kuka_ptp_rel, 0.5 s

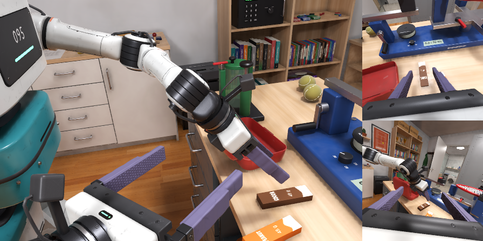R joints -28 24 28 137 -83 50 -57, 403 -214 238, 74 67 -7, 67 -73 7, 128. L joints 72 -3 -86 76 -149 82 81, 594 -90 110, 66 -2 -75, -1 -100 2, 66. Torso joints 335. Camera 354 -544 500, 10 87 -48, 98 -16 -8

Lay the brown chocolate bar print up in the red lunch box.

R: PTP_REL {A1 -0.02, A2 -0.08, A3 -0.07, A4 -0.10, A5 0.04, A6 0.02, A7 -0.21}
L: PTP_REL {A1 -1.25, A2 -2.47, A3 -2.49, A4 -6.72, A5 0.92, A6 -3.21, A7 -0.40}
